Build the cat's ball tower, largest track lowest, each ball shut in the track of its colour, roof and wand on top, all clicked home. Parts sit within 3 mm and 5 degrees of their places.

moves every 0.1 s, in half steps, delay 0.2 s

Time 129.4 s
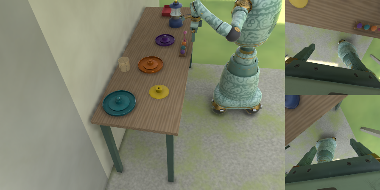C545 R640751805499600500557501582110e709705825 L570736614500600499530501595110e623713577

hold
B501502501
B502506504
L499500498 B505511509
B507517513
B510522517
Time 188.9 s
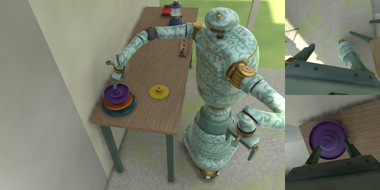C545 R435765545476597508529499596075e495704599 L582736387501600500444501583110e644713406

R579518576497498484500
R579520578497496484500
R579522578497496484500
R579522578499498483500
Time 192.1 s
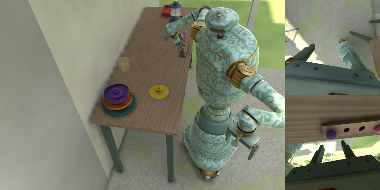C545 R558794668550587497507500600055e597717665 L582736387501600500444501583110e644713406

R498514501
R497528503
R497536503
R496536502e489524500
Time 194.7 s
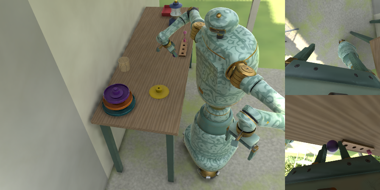C545 R536795643544589514457508590037e567717668 L582736387501600500444501583110e644713406

R443488432493464503500
R443488432493464503500
R441486432493464503500
R441486432493464503500
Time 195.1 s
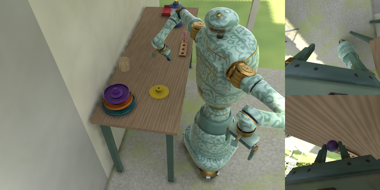C545 R524792628538590521433511574037e545714664 L582736387501600500444501583110e644713406

R443486432492464501500
R441486432494464501500
R441486432495464502500
R440486431493464503500
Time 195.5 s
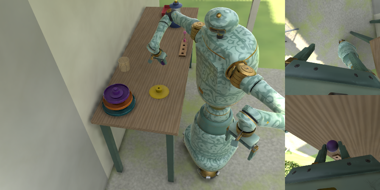C545 R511789613530592526415513552037e527712654 L582736387501600500444501583110e644713406

R443486432493464503500
R442486430493464503500
R440486431493464503500
R443488432493464503500
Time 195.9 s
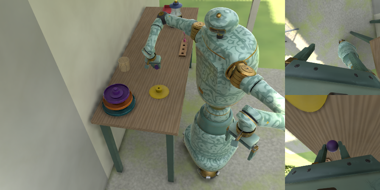C545 R497786597521593529404513526037e513711642 L582736387501600500444501583110e644713406

R442486430493464503500
R440486431493464503500
R440486431493464503500
R442486430493462503500
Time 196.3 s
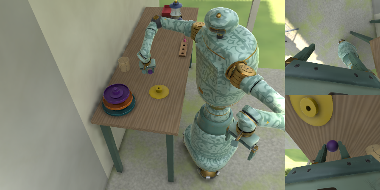C545 R486784584512595529401513501037e506711632 L582736387501600500444501583110e644713406

R440486431493462503500
R440486431495464502500
R440486431495464502500
R441486428493464503500
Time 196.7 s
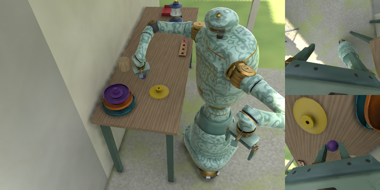C545 R471780566502597526405510469037e498712615 L582736387501600500444501583110e644713406

R442486430493464503500
R442486430493462503500
R440486431494462505500
R440486431494464505500
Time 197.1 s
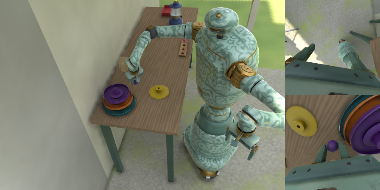C545 R459777550495598521417508444037e495715600 L582736387501600500444501583110e644713406

R442486430493464503500e498504428
R447486436493466503500
R452486447494472505500
R472492471497484503500
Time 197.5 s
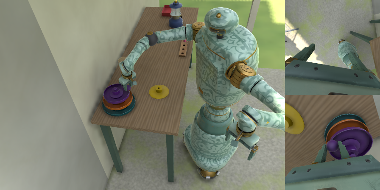C545 R448775536489598514434504425037e494716588 L582736387501600500444501583110e644713406

R490496492
hold
hold
hold
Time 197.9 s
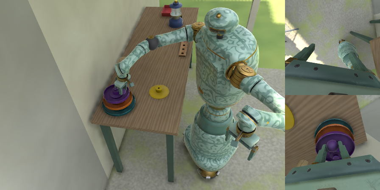C545 R441773528486599510444501417037e495717578 L582736387501600500444501583110e644713406

hold
hold
R500498504
hold
hold
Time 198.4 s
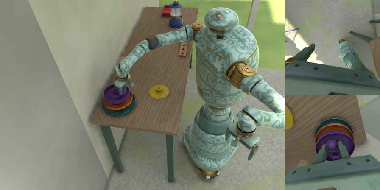C545 R441773528486598510444500417037e495717579 L582736387501600500444501583110e644713406

hold
R500516500
R500534500
R500540500
R501536502
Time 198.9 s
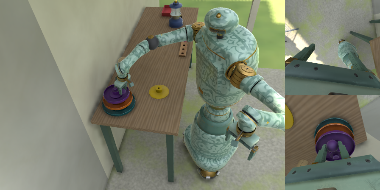C545 R441775529486598510444500417037e495719578 L582736387501600500444501583110e644713406

R501526502
R501518502
R500508500
R502502499
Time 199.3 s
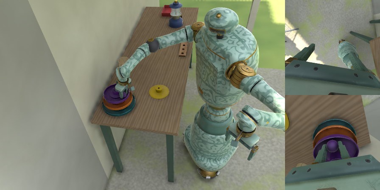C545 R441783529486598510444501417037e496722578 L582736387501600500444501583110e644713406

hold
hold
R500502500498500501510
hold
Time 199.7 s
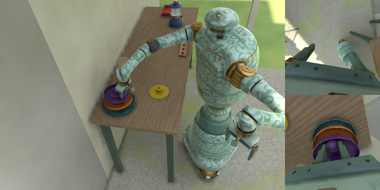C545 R441783529486598510444500417037e496722578 L582736387501600500444501583110e644713406

hold
hold
hold
hold
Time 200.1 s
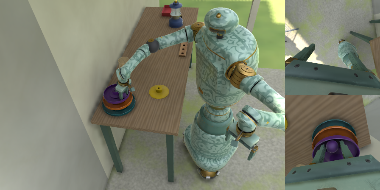C545 R441784529485598509444500417047e496722578 L582736387501600500444501583110e644713406

R503468501499500498500
R508444503497504497500
R534458517492510493500
R566490534488516488500e493490587
R583510543485520487500
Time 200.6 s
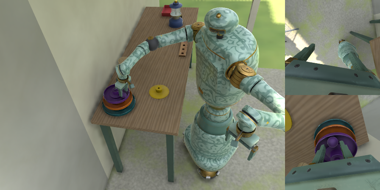C545 R444776530488599507441499419047e495719584 L582736387501600500444501583110e644713406

R589522545485520487500
R593526546484518485500
R593526546484518485523
R591526546486520484500
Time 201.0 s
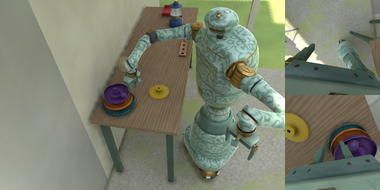C545 R463779540497600497430496429047e496720606 L582736387501600500444501583110e644713406

R591524546486520484500
R591524545484518485500
R593526546484518485500
R591528545484518485500
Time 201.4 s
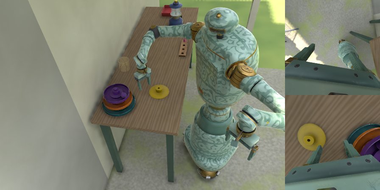C545 R482785550506599486420496440070e503724625 L582736387501600500444501583110e644713406

R584534541486518484500
R564542530486518484500
R541544519485516487500
R519528509492510493500
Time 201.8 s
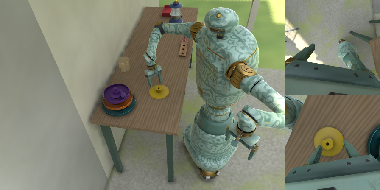C545 R499792558513596474412499452070e514727640 L582736387501600500444501583110e644713406

R508510503
hold
hold
hold
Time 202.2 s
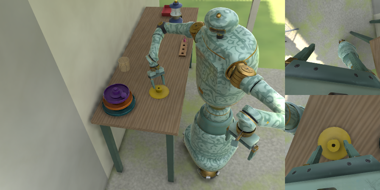C545 R502796559515594470410500456070e516729643 L582736387501600500444501583110e644713406

hold
R498514501
R498530501
R499536503498500501500
R499536503
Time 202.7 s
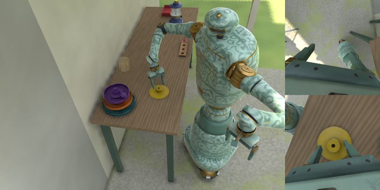C545 R502799559515594470410500456070e516730642 L582736387501600500444501583110e644713406

R501530502
R500522500500500500500
R500512500
hold
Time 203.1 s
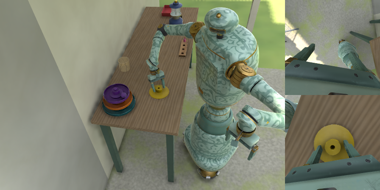C545 R501806559515594469410500456070e517733641 L582736387501600500444501583110e644713406

R500500500
R500500500500500500460
R500500500500500500460
R501500502500500500460
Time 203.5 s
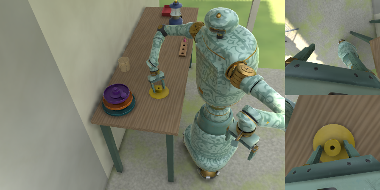C545 R501807559515594469410500456070e517734641 L582736387501600500444501583110e644713406

R501500502500500500490
R500500500500500500490
R500500500500500500490
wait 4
R497466499500508500500
R495430498500514500500
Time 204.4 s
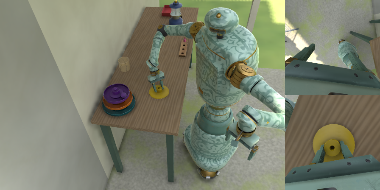C545 R501807559515594469410500456047e517734641 L582736387501600500444501583110e644713406

R489408496500520500500
R481404493499526498500e495454509
R466404487499530498500
R453412479500532500500
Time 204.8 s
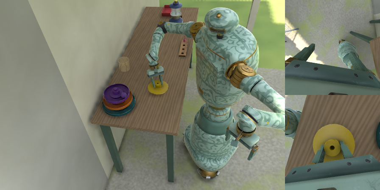C545 R499789559510594467405500470047e517725644 L582736387501600500444501583110e644713406

R437426474500534500500
R425440470500534500500
R414454466500532500500
R409466464501530502500
